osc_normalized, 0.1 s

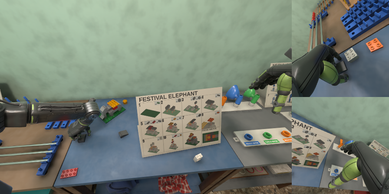R 452 -309 355, -1 0 -100, 100 1 -1, 96, tips 15 -12 123, 21 106 124, 4 106 125, -13 107 122, -28 104 102. L 406 419 15, 1 0 -100, 33 -94 0, 30, tips 15 -15 125, 15 -78 125, 6 -43 74, -10 -40 66, -21 -39 60. Base. Camera 106 14 599, 75 13 -65, 17 -99 0

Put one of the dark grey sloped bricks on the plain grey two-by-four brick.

[0.000, 0.000, 0.000, 0.000, 0.000, 0.000, -1.00, 0.000, 0.000, 0.000, 0.000, 0.000, 0.000, 0.000, 0.000, 0.000, 0.000, 0.000, 0.000, 0.000, 0.000, 0.000, 0.000, 0.000, 0.000, 0.000, 0.000, 0.000, 0.41, 0.001, -0.021, 0.000, 0.000, 0.020, 0.000, 0.000, 0.000, 0.000, 0.000, 0.000, 0.000, 0.000, 0.000, 0.000, 0.000, 0.000, 0.000]
